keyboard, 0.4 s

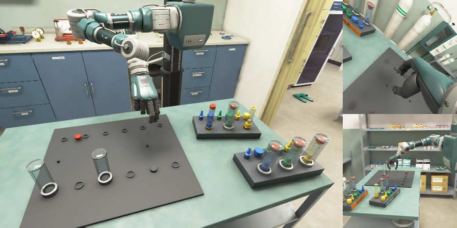R -57 361 514, 2 100 -5, 36 -5 -93, 39, tips 15 20 125, 23 73 125, 7 74 125, -10 40 66, -21 39 60. Base. Camera 501, 2 57 82, 100 -4 0

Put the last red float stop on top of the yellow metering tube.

> a93 f21 s2 e5
